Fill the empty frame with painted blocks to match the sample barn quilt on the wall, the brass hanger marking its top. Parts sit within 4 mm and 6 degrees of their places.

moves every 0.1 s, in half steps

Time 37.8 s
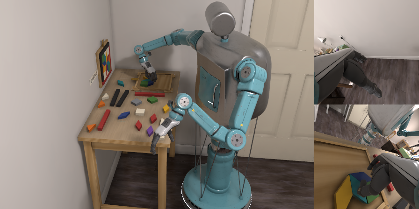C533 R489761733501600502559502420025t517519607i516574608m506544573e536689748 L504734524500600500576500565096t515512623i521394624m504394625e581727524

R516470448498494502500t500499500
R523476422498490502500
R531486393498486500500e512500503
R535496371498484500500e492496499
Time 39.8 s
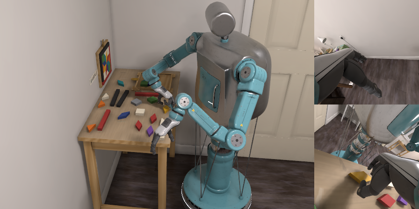C533 R512765654500600501584501445026t516518607i516575608m506544574e524718725 L504734524500600500576500565096t515512623i521394624m504394625e581727524

R500506502
R500512502498500500500t500501500i500499500
R500516502t500503499i500497499
R500516502t500502500
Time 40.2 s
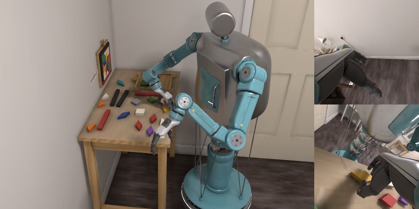C533 R512767654500600500584500445025t516519607i516574608m506544574e524718725 L504734524500600500576500565096t515512623i521394624m504394625e581727524

R500512500t501507500i501495500
R500508500t501510500i500495500
hold
Rt500498500i500499500
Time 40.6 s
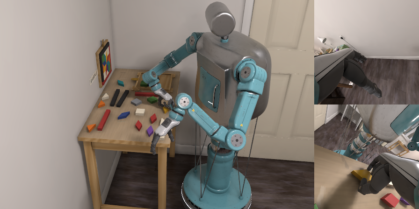C533 R512768654500600500584500445017t517525607i517571608m506544574e525719725 L504734524500600500576500565096t515512623i521394624m504394625e581727524

Rt500499498i501495498
Rt500503497i502492496m500500497
R500498500t500508497i501491496
R500490500i501492497m500500497
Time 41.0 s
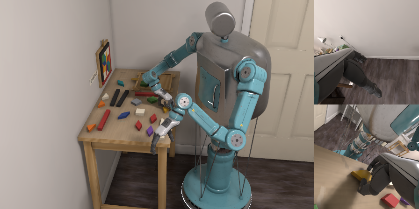C533 R512768654500600500584500445018t517523607i517569607m506544571e525719725 L504734524500600500576500565096t515512623i521394624m504394625e581727524

R500478502t500511497i501490497m500500497
R497462512502498500500m500500497
R495452526502496498500t501511496m500500497
R490456551502492498500m500500497
